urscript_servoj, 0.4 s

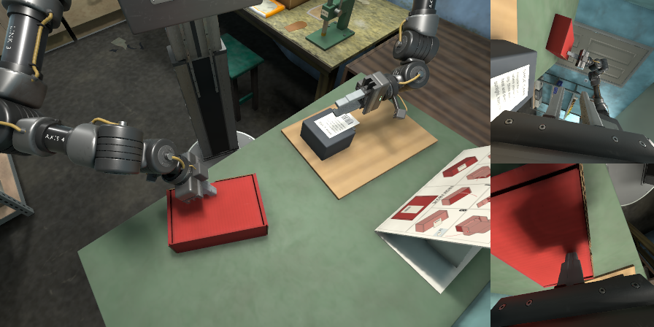R joints 58 33 -75 100 -65 -19 65, 487 -112 89, 8 41 -91, -98 19 0, 0. L joints 62 66 -110 94 7 57 -35, 424 282 184, 3 -99 -14, 9 -13 99, 30. Torso joints 838. Base. Camera 832 -104 727, -52 14 -84, 34 94 -5
servoj([1.0067, 0.5700, -1.3160, 1.7488, -1.1413, -0.3233, 1.1323]) # right
rq_move(255) # right
servoj([1.0788, 1.1569, -1.9278, 1.6338, 0.1267, 0.9896, -0.6110]) # left
rq_move(185) # left
set_torso([0.838])
set_base([0.000, 0.000, 0.0000])

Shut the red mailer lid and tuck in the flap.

servoj([1.0057, 0.5682, -1.3172, 1.7453, -1.1411, -0.3225, 1.1308]) # right
servoj([0.7855, 1.1579, -1.7117, 1.2817, 0.3309, 1.4450, -0.5859]) # left
set_base([0.000, 0.000, 0.0003])
